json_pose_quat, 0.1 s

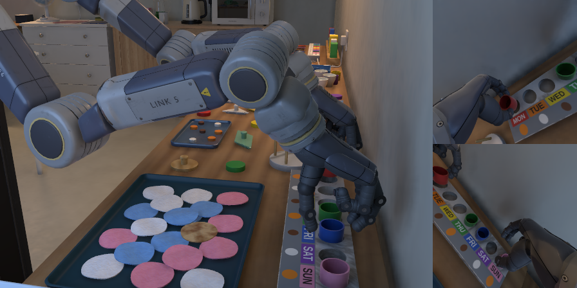R 678 -254 83, 0 0 -100, 94 35 0, 44, tips 15 17 125, 24 76 125, 7 76 125, -10 40 66, -21 39 60. L 676 13 64, 0 0 -100, -100 -1 0, 29, tips 16 -25 124, 24 -68 125, 6 -69 125, -10 -42 56, -22 -41 51. Base. Camera 646 -797 384, -21 91 -35, 97 22 -1
{"right": {"position": [0.678, -0.254, 0.083], "rotation": [0.002, 0.570, 0.822, 0.001], "gripper": 0.044, "thumb": [0.015, 0.017, 0.125], "index": [0.024, 0.076, 0.125], "middle": [0.007, 0.076, 0.125], "ring": [-0.010, 0.040, 0.066], "little": [-0.021, 0.039, 0.060]}, "left": {"position": [0.676, 0.013, 0.064], "rotation": [0.001, 0.709, -0.705, 0.000], "gripper": 0.029, "thumb": [0.016, -0.025, 0.124], "index": [0.024, -0.068, 0.125], "middle": [0.006, -0.069, 0.125], "ring": [-0.010, -0.042, 0.056], "little": [-0.022, -0.041, 0.051]}, "base": [0.000, 0.000, 0.000]}

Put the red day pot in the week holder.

{"right": {"rotation": [0.002, 0.570, 0.822, 0.000]}, "left": {"position": [0.676, 0.013, 0.063], "rotation": [0.012, 0.709, -0.705, -0.012], "gripper": 0.014, "thumb": [0.016, -0.036, 0.121], "index": [0.023, -0.062, 0.124], "middle": [0.006, -0.064, 0.123], "ring": [-0.010, -0.042, 0.057], "little": [-0.021, -0.041, 0.051]}}
